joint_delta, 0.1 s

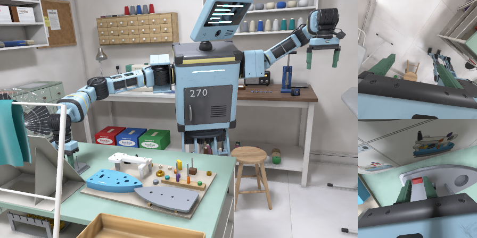R joints 89 74 -91 59 94 -75 9, 420 -678 917, 0 -1 -100, -43 -90 1, 32. L joints 25 118 9 103 122 -103 17, 316 485 1271, 0 0 -100, 0 -100 0, 110. Torso joints 491. Base. Camera 1521 -241 1460, -95 5 -31, 7 100 -5

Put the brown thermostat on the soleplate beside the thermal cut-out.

R529519515539480460522500 L501499499500500500500500
